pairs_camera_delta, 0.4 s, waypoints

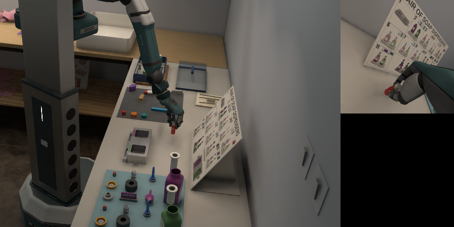R 17 53 1779, -9 86 51, 82 35 -44, 6, tips 15 31 124, 16 61 125, 7 44 66. Base. Camera 1026, 10 -86 -51

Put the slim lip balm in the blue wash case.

position x=+1 y=-10 z=-6 rotation rx=+0.1 ry=-0.1 rz=+0.1 grip=-6 thumb thumb_x=+1 thumb_y=+11 thumb_z=-3 index index_x=+2 index_y=-11 index_z=-4 middle middle_x=+0 middle_y=+1 middle_z=-2
